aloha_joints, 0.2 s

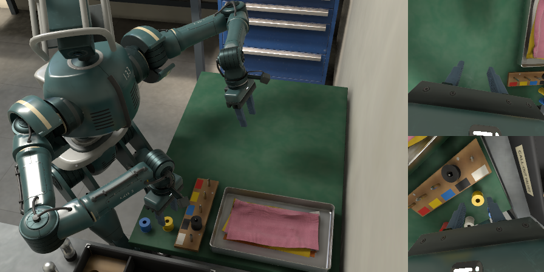R joints 85 36 -87 114 87 -92 72, 395 -110 63, 0 0 -100, 9 -100 0, 49. L joints 105 68 -92 127 -92 91 -111, 402 269 153, 26 4 -96, 18 -98 1, 54. Torso joints 326. Base. Camera 967 -572 1076, -47 53 -70, 78 62 -6
[1.839, 1.180, -1.602, 2.217, -1.607, 1.583, -1.933, 0.49, 1.492, 0.636, -1.514, 1.988, 1.521, -1.612, 1.261, 0.44, 0.326, 0.000, 0.000, 0.000]

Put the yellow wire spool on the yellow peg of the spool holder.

[1.839, 1.180, -1.602, 2.217, -1.607, 1.583, -1.933, 0.49, 1.462, 0.646, -1.533, 2.003, 1.479, -1.587, 1.259, 0.44, 0.326, 0.000, 0.000, 0.000]
